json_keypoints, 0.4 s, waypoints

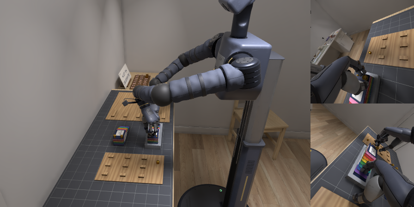R 425 -122 53, 1 2 -100, 4 100 2, 68, tips 15 5 124, 24 87 125, 6 88 125, -10 41 66, -22 39 59. L 453 69 97, 0 0 -100, 65 -76 0, 21, tips 15 -29 124, 24 -64 125, 6 -65 125, -10 -41 66, -21 -39 59. Base. Camera 390 1066 802, 3 -88 -47, -100 -3 0
{"right": {"points": [423.7, -124.1, 173.3, 422.6, -165.9, 52.6, 426.5, -78.4, 54.1], "thumb": [15.0, 5.2, 124.2], "index": [23.7, 87.2, 124.7], "middle": [6.4, 88.5, 125.0], "ring": [-10.0, 40.5, 65.7], "little": [-21.6, 39.2, 59.3]}, "left": {"points": [452.1, 68.8, 216.7, 465.8, 53.6, 96.7, 439.5, 84.7, 96.7], "thumb": [14.9, -28.9, 124.3], "index": [23.9, -64.3, 125.1], "middle": [6.2, -64.8, 125.3], "ring": [-10.1, -40.6, 65.6], "little": [-21.2, -39.5, 59.0]}, "base": [0.0, 0.0, 0.000]}

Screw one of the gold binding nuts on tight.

{"right": {"points": [424.1, -123.6, 169.1, 421.6, -167.8, 48.9, 425.9, -78.5, 49.2], "thumb": [15.2, 5.2, 124.3], "index": [23.8, 87.4, 124.5], "middle": [6.4, 90.7, 126.5], "ring": [-10.0, 40.6, 64.8], "little": [-21.2, 39.7, 58.9]}, "left": {"points": [452.3, 71.6, 215.7, 473.6, 69.9, 95.9, 432.4, 72.6, 95.6], "thumb": [14.2, -29.6, 124.4], "index": [23.9, -64.0, 125.1], "middle": [6.4, -65.0, 125.7], "little": [-21.6, -39.5, 58.3]}, "base": [-0.3, 0.0, -0.001]}
